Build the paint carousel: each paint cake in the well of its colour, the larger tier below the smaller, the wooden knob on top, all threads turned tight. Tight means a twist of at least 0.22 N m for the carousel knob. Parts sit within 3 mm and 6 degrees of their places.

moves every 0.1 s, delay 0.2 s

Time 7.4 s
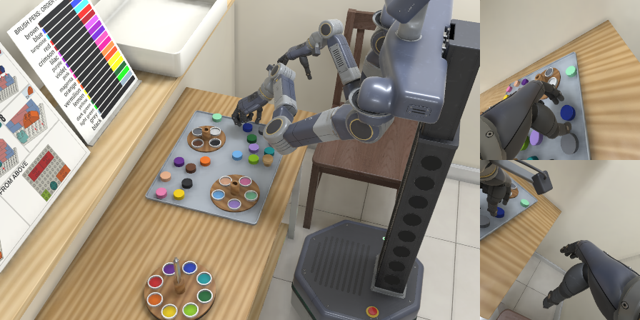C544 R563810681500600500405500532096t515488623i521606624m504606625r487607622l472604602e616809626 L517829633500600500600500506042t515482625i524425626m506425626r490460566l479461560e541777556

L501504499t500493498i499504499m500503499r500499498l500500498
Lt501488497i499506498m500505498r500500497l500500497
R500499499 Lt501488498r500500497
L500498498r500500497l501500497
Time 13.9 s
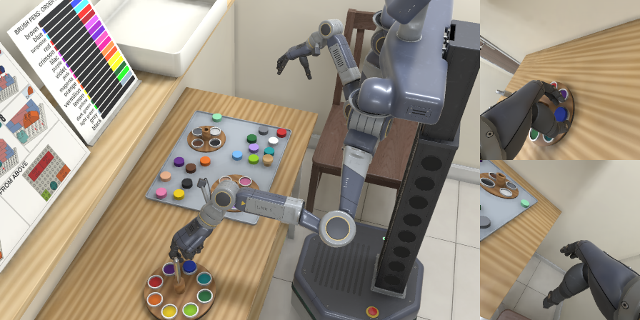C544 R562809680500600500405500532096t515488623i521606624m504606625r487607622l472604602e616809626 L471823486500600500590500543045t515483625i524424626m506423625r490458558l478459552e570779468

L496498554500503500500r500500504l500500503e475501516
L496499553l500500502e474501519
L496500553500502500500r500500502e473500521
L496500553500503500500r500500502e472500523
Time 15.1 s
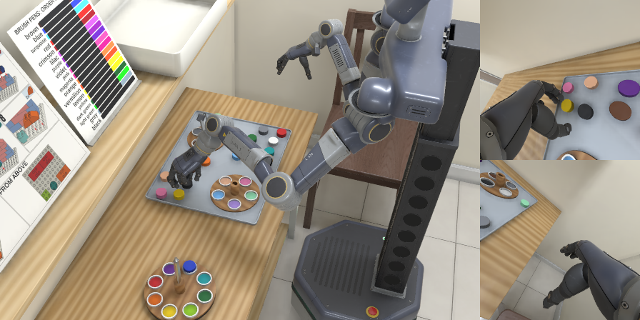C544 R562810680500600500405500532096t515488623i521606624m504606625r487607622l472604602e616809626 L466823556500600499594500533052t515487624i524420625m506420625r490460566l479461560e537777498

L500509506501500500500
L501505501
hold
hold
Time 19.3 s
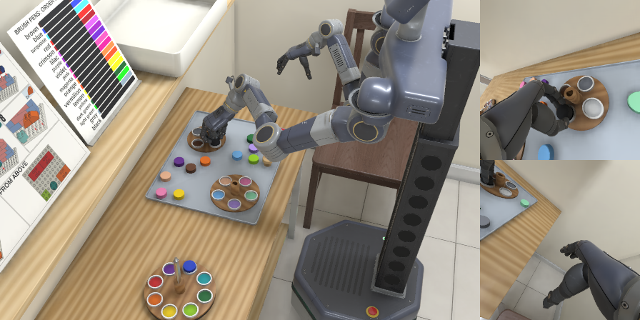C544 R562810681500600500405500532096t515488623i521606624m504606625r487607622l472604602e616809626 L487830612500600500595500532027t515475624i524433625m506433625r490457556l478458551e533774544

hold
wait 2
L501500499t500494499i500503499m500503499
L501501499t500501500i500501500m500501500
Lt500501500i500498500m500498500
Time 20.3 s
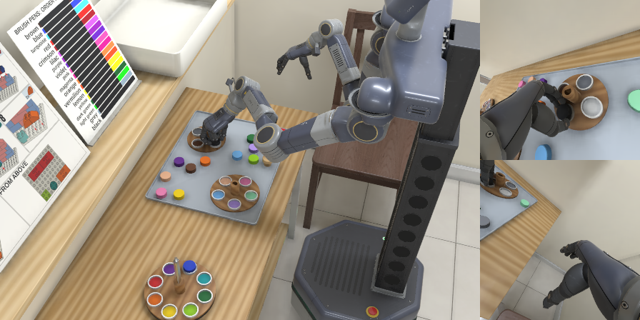C544 R562810681500600500405500532096t515488623i521606624m504606625r487607622l472604602e616809626 L487831612500600500595500532032t515478624i524431625m506430625r490457556l478458551e533774544

L501460508500501500500r500501505l500501504
L501464519500506499500r500501503l500501503
L502475529500512499500r500499504l500501505e497481519
L502491536500516500500r500500504e501485521
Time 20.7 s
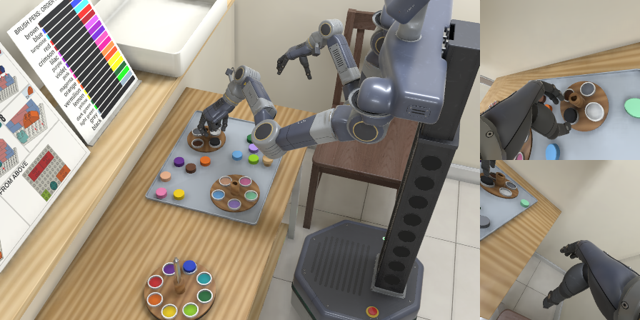C544 R562810680500600500405500532096t515488623i521606624m504606625r487607622l472604602e616809626 L487819614500600500595500532050t514486624i524421625m506421625r490459559l478460553e531770545

L501505538500517501500l501500504
L502514538500517501500r500500502
L502518537501517500500
L501521534501517500500r500501501
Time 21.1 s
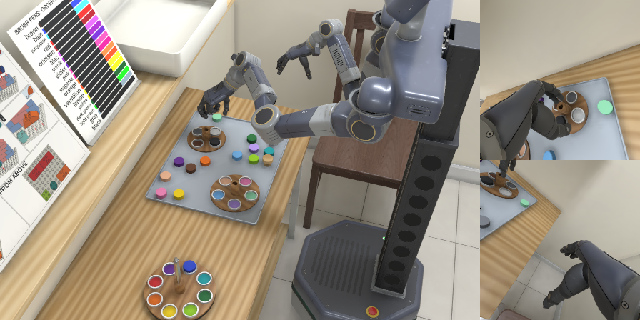C544 R562810681500600500405500532096t515488623i521606624m504606625r487607622l472604602e616809626 L488815631500600499600500507052t515487624i524420625m506420625r490459564l479461559e533764557

L501522530501516500500
L501519520501511501500r500501501
L501514510501505501500
L501510503
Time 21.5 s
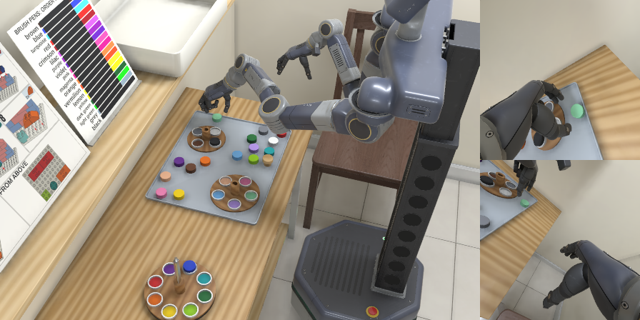C544 R562810681500600500405500532096t515488623i521606624m504606625r487607622l472604602e616809626 L489824646501600499599499483052t515487624i524420625m506420625r490460566l479461560e539764567

L501506499
L501503498500500500500
hold
hold
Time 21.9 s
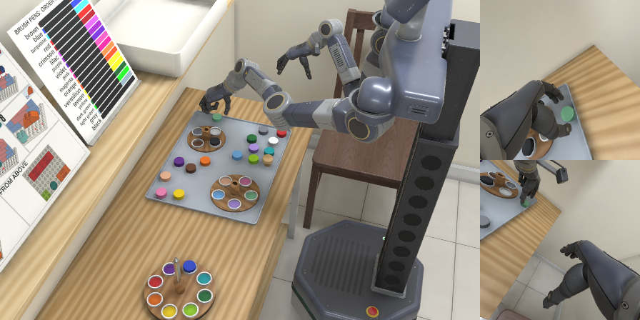C544 R562810681500600500405500532096t515488623i521606624m504606625r487607622l472604602e616809626 L489828648500600500598500481052t515487624i524420625m506420625r490460566l479461560e541764568

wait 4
L500499498
hold
hold
hold
L501505499t500491500i500509500m500508500
L501511499t500488500i500512500m500512500
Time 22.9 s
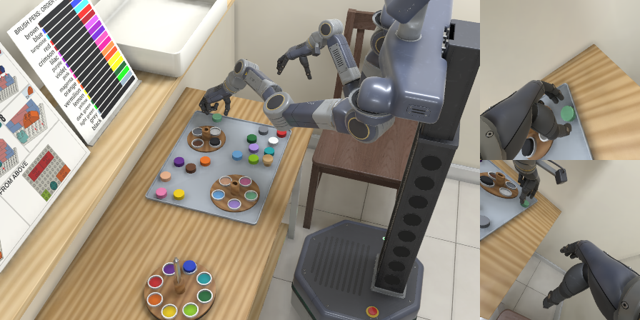C544 R562810681500600500405500532096t515488623i521606624m504606625r487607622l472604602e616809626 L488828648500600500598500481052t515487624i524420625m506420625r490460566l479461560e541764568

L501511499t500488500i499511500m500512500
L501507499t501498500i499501500m500501500
Lt501494499i499503499m500502499r500500498l500500498
L501500498t501489497i500505498m500504498r500500497
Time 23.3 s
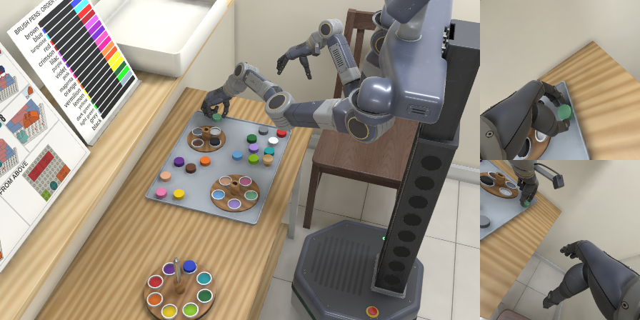C544 R562810681500600500405500532096t515488623i521606624m504606625r487607622l472604602e616809626 L488832648500600500598499481031t515477624i524431625m506431625r490460566l479461560e543765569

Lt501488497i500507498m500506498l501500497
L500498498r500500497
L502491495501501500500r500500497l501500498
L504483490501503500500i499506499r500500497l500500498
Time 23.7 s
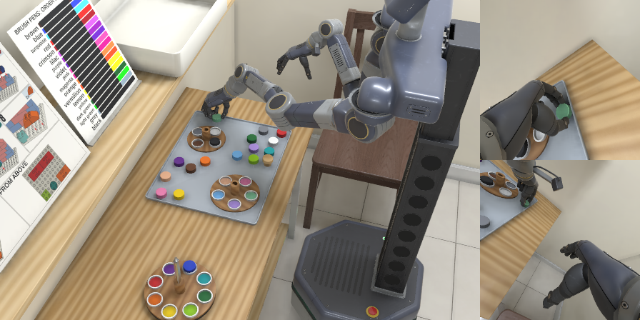C544 R562810681500600500405500532096t515488623i521606624m504606625r487607622l472604602e616809626 L489833648500600500598500481028t515474624i524432625m507431625r490460563l479461557e543766570

L506483478500507500500r500500497l500500498e478506464
L509486468500510500500
L512489460500512500500r500499497l500499498
L515493453500514500500
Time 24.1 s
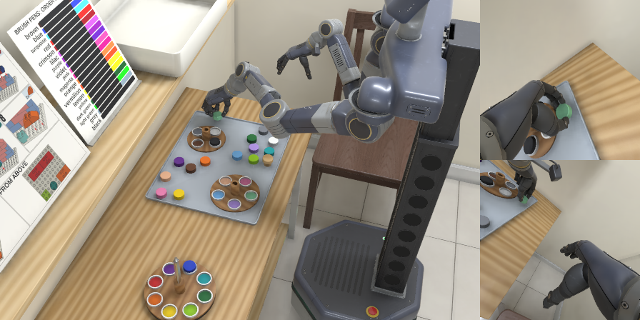C544 R562810681500600500405500532096t515488623i521606624m504606625r487607622l472604602e616809626 L490827641500600500596500473027t515474624i524432625m507431624r491460560l479460554e534769554

L517497448500516500500e496518434
L518499445499517499500r499499499l500499498e503515434
L518500445499517499500e510514436
L518500445500517499500e515511438
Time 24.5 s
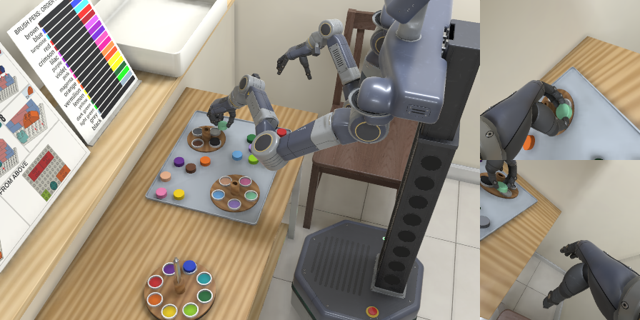C544 R562810681500600500405500532096t515488623i521606624m504606625r487607622l472604602e616809626 L496824620499600501588501453027t515474624i524432625m507431624r491459557l479459553e532777525

L518500446500517499500r500498499e520506439
L518500446499517500500e523501442
L517500446499517500500e526496444
L517501446500517499500e528491445
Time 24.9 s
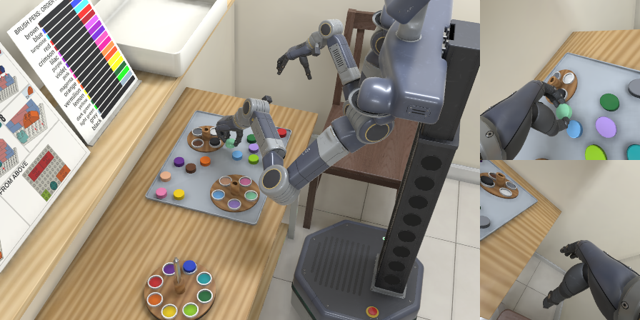C544 R562810680500600500405500532096t515488623i521606624m504606625r487607622l472604602e616809626 L502824599500600501576501435027t515474624i524432625m507431624r490458556l478459551e537780504

L517501446500517499500e530484447
L517500445499517500500e531479451
L517500445499517500500e532475456
L517502447500516499500e533474462
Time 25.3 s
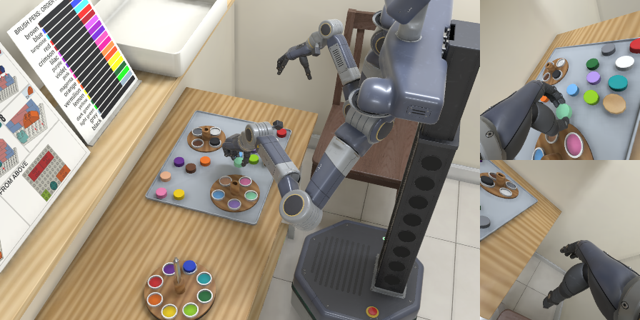C544 R562809680500600500405500532096t515488623i521606624m504606625r487607622l472604602e616809626 L510824573499600501554501416027t515474624i524432625m507431624r490457556l478459551e553775474

L514504453500514499500
L510505466500509500500
L506506480500505500500
L502506491499502499500
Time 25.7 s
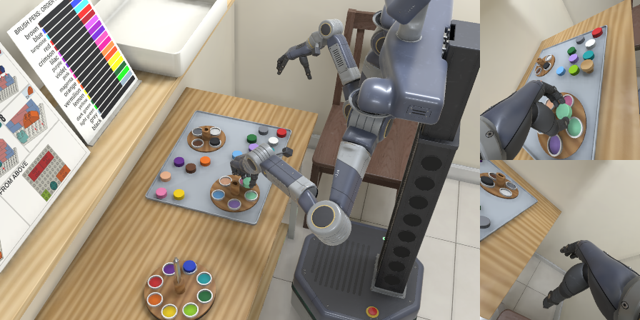C544 R562809680500600500405500532096t515488623i521606624m504606625r487607622l472604602e616809626 L516825553500600501536501407027t515474624i524432625m507431624r490457556l478459551e565767462

L500504498
hold
L501500500
hold
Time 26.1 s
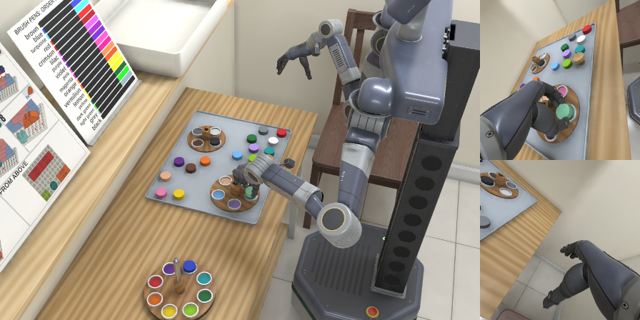C544 R562810680500600500405500532096t515488623i521606624m504606625r487607622l472604602e616809626 L517827548500600500532500405027t515474624i524432625m507431624r490457556l478459551e568766460

hold
hold
hold
L501499502
hold
